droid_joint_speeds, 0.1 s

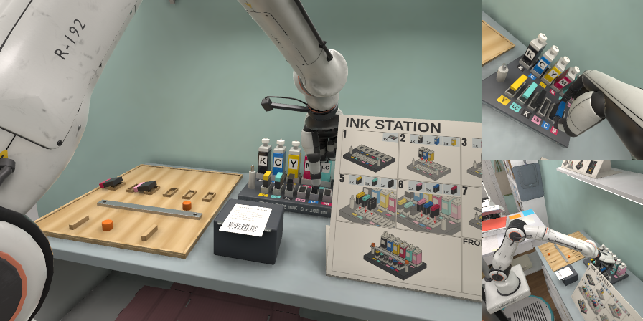R joints 25 27 91 12 29 -47, 716 -261 84, 0 -11 -99, 100 -6 1, 21, tips 21 38 176, 21 96 178, 9 64 90, -15 61 80, -31 59 73. Torso joints 472. Base. Camera -72 -251 347, 93 23 -28, 24 -97 2

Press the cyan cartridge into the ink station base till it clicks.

[-0.02, 0.03, 0.05, 0.06, -0.09, -0.01, 0.95, 0.000, 0.000, 0.000, 0.000, 0.000, 0.000, 0.000, 0.000, 0.000, 0.000, 0.000, 0.000, 0.000, 0.000, 0.000, 0.000, 0.000, 0.000, 0.00]
